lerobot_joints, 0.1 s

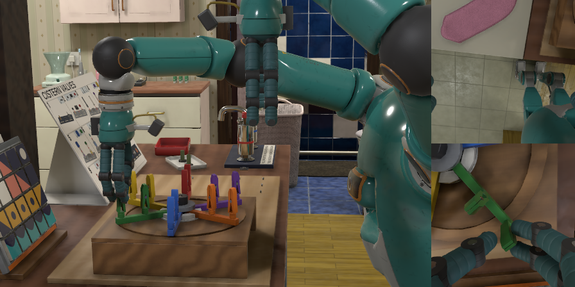R joints 136 18 -93 39 117 -94 -33, 590 67 138, -1 -1 -100, 13 99 -1, 12, tips 0 -14 146, 12 16 147, -12 14 146. L joints 169 94 -97 108 -48 116 -35, 345 296 324, 0 0 -100, 0 -100 0, 126, tips 0 75 145, 12 -74 147, -12 -74 147. Torso joints 393. Base. Camera 353 1223 466, 6 -98 -20, -100 -6 -2
{"right_j1.pos": 136.5, "right_j2.pos": 17.8, "right_j3.pos": -93.5, "right_j4.pos": 39.2, "right_j5.pos": 117.3, "right_j6.pos": -93.7, "right_j7.pos": -33.5, "right_grip.pos": 10, "right_thumb_x.pos": 0.0, "right_thumb_y.pos": -14.4, "right_thumb_z.pos": 145.8, "right_index_x.pos": 11.5, "right_index_y.pos": 15.7, "right_index_z.pos": 146.8, "right_middle_x.pos": -11.5, "right_middle_y.pos": 14.0, "right_middle_z.pos": 146.0, "left_j1.pos": 168.8, "left_j2.pos": 94.0, "left_j3.pos": -97.4, "left_j4.pos": 108.1, "left_j5.pos": -48.1, "left_j6.pos": 115.8, "left_j7.pos": -35.2, "left_grip.pos": 100, "left_thumb_x.pos": 0.0, "left_thumb_y.pos": 75.1, "left_thumb_z.pos": 145.4, "left_index_x.pos": 11.5, "left_index_y.pos": -74.1, "left_index_z.pos": 146.5, "left_middle_x.pos": -11.5, "left_middle_y.pos": -74.1, "left_middle_z.pos": 146.5, "t1.pos": 392.9, "forward.pos": 0.0, "left.pos": 0.0, "turn_left.pos": 0.0}

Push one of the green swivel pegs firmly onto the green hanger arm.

{"right_j1.pos": 138.6, "right_j2.pos": 16.6, "right_j3.pos": -92.0, "right_j4.pos": 34.7, "right_j5.pos": 117.3, "right_j6.pos": -97.6, "right_j7.pos": -35.3, "right_grip.pos": 40, "right_thumb_x.pos": 0.0, "right_thumb_y.pos": -36.4, "right_thumb_z.pos": 145.8, "right_index_x.pos": 11.5, "right_index_y.pos": 36.7, "right_index_z.pos": 146.8, "right_middle_x.pos": -11.5, "right_middle_y.pos": 37.0, "right_middle_z.pos": 147.0, "left_j1.pos": 168.9, "left_j2.pos": 94.0, "left_j3.pos": -97.3, "left_j4.pos": 108.1, "left_j5.pos": -48.1, "left_j6.pos": 115.8, "left_j7.pos": -35.2, "left_grip.pos": 100, "left_thumb_x.pos": 0.0, "left_thumb_y.pos": 75.1, "left_thumb_z.pos": 145.4, "left_index_x.pos": 11.5, "left_index_y.pos": -74.1, "left_index_z.pos": 146.5, "left_middle_x.pos": -11.5, "left_middle_y.pos": -74.1, "left_middle_z.pos": 146.5, "t1.pos": 393.0, "forward.pos": 0.0, "left.pos": 0.0, "turn_left.pos": 0.0}
